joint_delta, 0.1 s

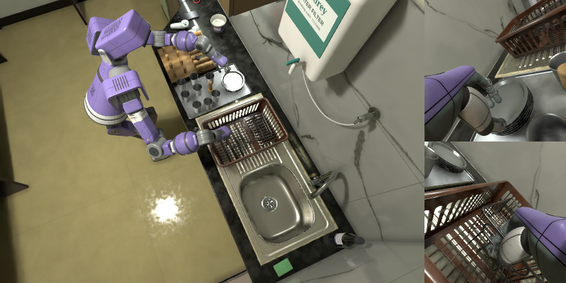R joints 25 44 34 100 60 -82 -31, 445 -497 952, 13 -8 -99, 96 26 10, 0, tips 19 48 122, 24 54 127, 5 40 120, -10 44 55. L joints 80 10 -53 74 51 -55 -4, 621 -85 941, 15 -17 -97, -63 74 -23, 27, tips 15 -26 125, 24 -68 126, 6 -68 125, -10 -40 66. Torso joints 447. Base. Camera 203 -968 2293, 12 33 -94, 92 -39 -2

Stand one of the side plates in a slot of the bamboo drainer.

R489485497491493520484500t500525486i493474487m500498498r500499501 L500500500499500500500499t500500500i500500500m500500500r500500500
